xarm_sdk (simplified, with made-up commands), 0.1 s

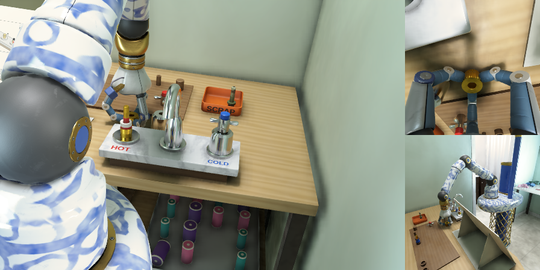R 576 33 860, 0 0 -100, 70 71 0, 28, tips 0 -23 132, 19 10 132, -19 10 132. Base. Camera -282 -191 1372, 85 4 -52, 11 -99 10
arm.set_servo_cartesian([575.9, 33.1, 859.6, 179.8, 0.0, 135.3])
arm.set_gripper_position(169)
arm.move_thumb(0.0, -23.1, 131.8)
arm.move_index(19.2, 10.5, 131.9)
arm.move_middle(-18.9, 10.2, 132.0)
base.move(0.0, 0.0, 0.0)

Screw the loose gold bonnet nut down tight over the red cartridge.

arm.set_servo_cartesian([575.9, 33.4, 875.2, 179.8, 0.0, 142.2])
arm.set_gripper_position(81)
arm.move_thumb(0.0, -18.5, 129.4)
arm.move_index(12.4, 6.9, 128.9)
arm.move_middle(-11.7, 7.0, 128.1)
base.move(0.1, 0.1, 0.0)
